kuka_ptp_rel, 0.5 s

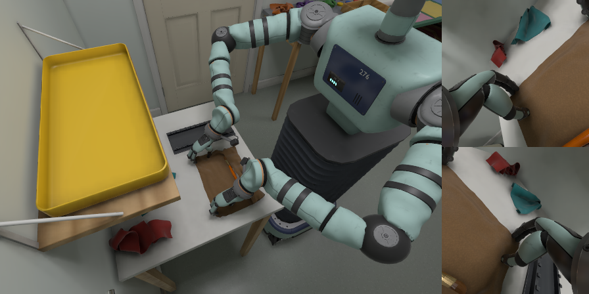R joints 76 45 -88 100 55 -75 111, 538 -106 13, 0 0 -100, 100 1 0, 40, tips 13 13 105, 18 66 105, 4 65 105. L joints 66 42 -75 98 54 -82 105, 541 99 13, 0 0 -100, -100 0 0, 41, tips 13 -13 104, 18 -66 106, 3 -66 105. Torso joints 228. Base. Camera 676 337 709, -26 -53 -80, -91 40 3

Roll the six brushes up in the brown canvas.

R: PTP_REL {A1 -0.36, A2 -0.30, A3 -0.07, A4 -0.51, A5 -0.45, A6 0.35, A7 -0.11}
R: GRIP(33.1)
R: SET_thumb({thumb_x 0.0, thumb_y 5.4, thumb_z -0.1})
R: SET_index({index_x 0.0, index_y -5.0, index_z 0.0})
R: SET_middle({middle_x 0.0, middle_y -5.2, middle_z -0.5})
L: PTP_REL {A1 -0.17, A2 -0.18, A3 -0.07, A4 -0.38, A5 -0.28, A6 0.33, A7 -0.17}
L: GRIP(34.2)
L: SET_thumb({thumb_x -0.1, thumb_y -5.6, thumb_z 0.5})
L: SET_index({index_x 0.0, index_y 4.8, index_z 0.0})
L: SET_middle({middle_x 0.0, middle_y 5.6, middle_z 0.4})
